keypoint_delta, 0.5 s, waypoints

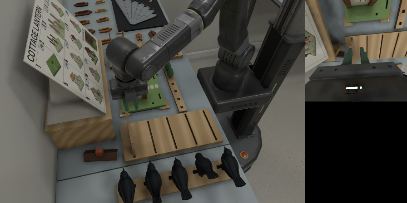R -81 617 485, 0 100 1, 98 0 22, 22. Base. Camera 763, -1 77 63, 100 2 0

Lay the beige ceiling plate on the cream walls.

R493512440500501498500501498 B500500500
